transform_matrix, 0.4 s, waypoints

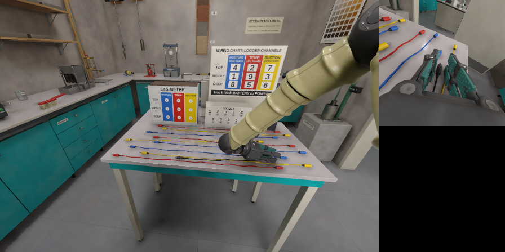R 703 -319 887, 17 -93 -33, -98 -19 1, 23. Base. Camera 142 9 1318, 88 9 -47, 10 -99 0
matrix: 0.069 -0.983 0.172 0.703 -0.325 -0.185 -0.927 -0.319 0.943 0.008 -0.332 0.887; gripper: 0.023
base: 0.000 0.000 0.000

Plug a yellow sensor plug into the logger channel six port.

matrix: 0.070 -0.981 0.182 0.747 -0.325 -0.195 -0.926 -0.350 0.943 0.006 -0.332 0.937; gripper: 0.031
